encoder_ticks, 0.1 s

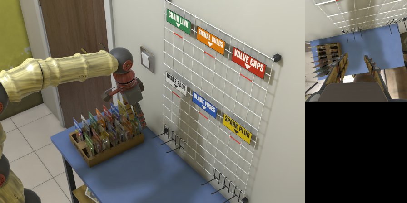R joints -18 -12 15 102 -1 63 13, 486 146 300, 20 5 -98, 10 -99 -3, 57. Torso joints 91. Base. Camera 133 -851 1249, 29 71 -64, 92 -39 -1
1840,1913,2218,3211,2035,2760,2194,57,91,0,0,2048

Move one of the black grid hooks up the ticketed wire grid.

1913,1907,2235,3229,2047,2701,2105,31,91,0,0,2048
